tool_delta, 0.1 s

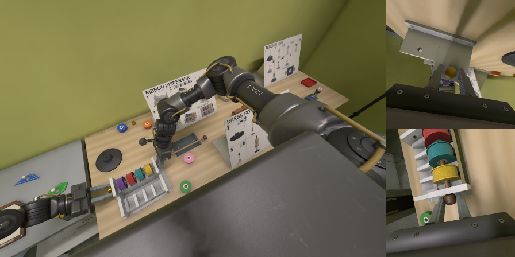R -163 644 235, -23 89 -40, -47 25 84, 26. L -373 650 111, 75 52 40, -50 6 87, 34. Base. Camera 739, 0 83 56, 100 0 0

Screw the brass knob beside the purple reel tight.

R500500499500500500486 L499501500533501447500 B500500500
